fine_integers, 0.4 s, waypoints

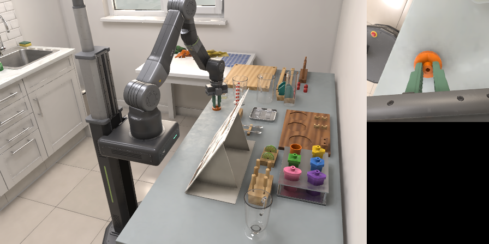R 262 440 875, 0 0 -100, 82 57 0, 16. Base. Camera 705 -1079 1685, -34 80 -50, 93 36 -6
26153,44007,87509,14636,27779,-15,1591,0,0,0

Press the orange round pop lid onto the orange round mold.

31053,41600,101709,14637,27781,-3,33,-2,-9,0
